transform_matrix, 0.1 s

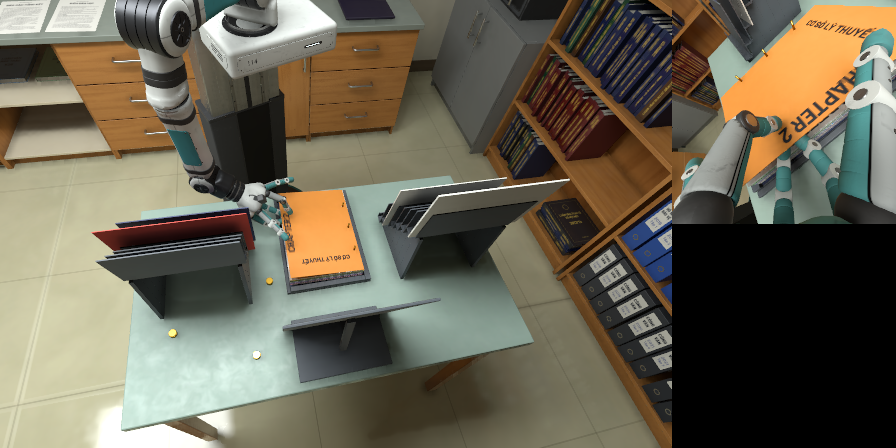R 401 -105 70, 48 66 -57, -29 -50 -82, 20, tips 0 -18 147, 110 -36 132, 10 15 147, -11 14 147, -109 -36 132. Base. Camera 990 -401 978, -43 37 -82, 56 83 8
matrix: 0.828 -0.289 0.480 0.401 -0.559 -0.496 0.665 -0.105 0.046 -0.818 -0.573 0.070; gripper: 0.020; thumb: 0.000 -0.018 0.147; index: 0.110 -0.036 0.132; middle: 0.010 0.015 0.147; ring: -0.011 0.014 0.147; little: -0.109 -0.036 0.132
base: 0.000 0.000 0.000

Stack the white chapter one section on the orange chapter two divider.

matrix: 0.828 -0.289 0.480 0.401 -0.559 -0.497 0.664 -0.105 0.047 -0.819 -0.573 0.070; gripper: 0.019; index: 0.114 -0.037 0.128; middle: 0.011 0.014 0.147; ring: -0.011 0.014 0.146; little: -0.112 -0.036 0.130
